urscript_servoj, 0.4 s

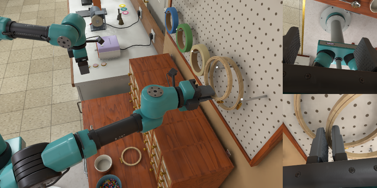R joints -8 48 50 -114 16 5, 950 -211 561, 99 -9 -6, 6 0 100, 10. L joints -21 20 82 -19 85 24, 581 209 453, 0 0 -100, 0 -100 0, 94. Camera 580 -591 1072, 23 64 -73, 94 -33 1
servoj([-0.1456, 0.8346, 0.8763, -1.9888, 0.2706, 0.0854]) # right
rq_move(227) # right
servoj([-0.3741, 0.3540, 1.4350, -0.3253, 1.4874, 0.4227]) # left
rq_move(0) # left

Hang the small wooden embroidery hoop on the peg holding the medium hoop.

servoj([-0.1210, 0.9606, 0.6861, -2.0394, 0.2271, 0.1196]) # right
rq_move(255) # right
